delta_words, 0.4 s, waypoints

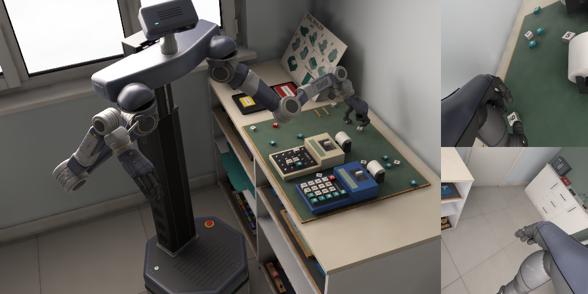R -307 1086 1197, 1 100 0, 74 -1 -67, 96, tips 15 -12 123, 21 106 124, 4 106 125, -13 107 122, -28 104 102. L 487 1349 1803, -1 100 -1, -83 -1 55, 20, tips 17 -22 107, 17 -71 108, 6 -43 74, -10 -40 66, -21 -39 60. Base. Camera 1406, -4 62 78, 100 7 0

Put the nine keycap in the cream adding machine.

R right 0 L right 25 down 26 away 20 ccw 4 tipright 1t500501500i500500500m499499500r500500500l500500500 B500500500
